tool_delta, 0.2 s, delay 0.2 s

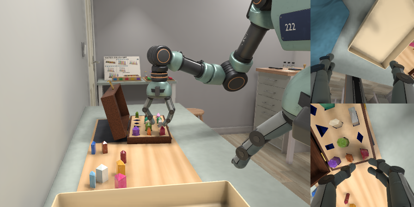R 14 258 881, 0 100 0, 98 0 -18, 28, tips 0 -24 145, 12 22 146, -12 20 146. L 162 159 255, -4 97 26, -64 -22 74, 126, tips 0 75 145, 12 -74 147, -12 -74 147. Base. Camera 348, 0 21 98, 100 0 0

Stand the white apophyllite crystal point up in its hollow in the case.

R416459492505489514502t500499500i500501500m500503500 L501500500 B500500500
